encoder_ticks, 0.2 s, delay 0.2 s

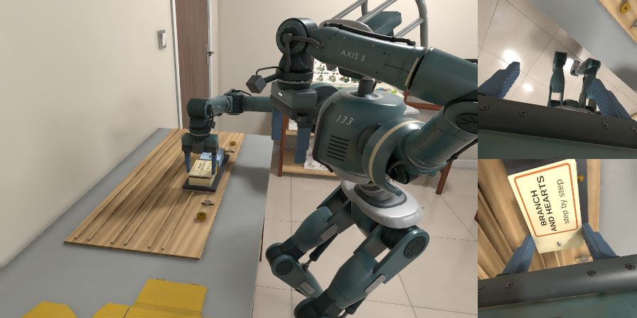R joints 84 37 -75 96 -94 101 -10, 480 -161 75, 0 0 -100, -93 37 0, 73. L joints -26 135 60 104 135 -100 51, 357 215 309, 0 0 -100, 0 -100 0, 110. Torso joints 252. Base. Camera 619 758 560, -25 -87 -43, -96 27 2
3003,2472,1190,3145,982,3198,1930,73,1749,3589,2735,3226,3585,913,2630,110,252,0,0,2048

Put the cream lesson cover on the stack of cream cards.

2993,2473,1186,3146,973,3188,1959,63,1749,3589,2735,3226,3585,913,2630,110,252,0,0,2048
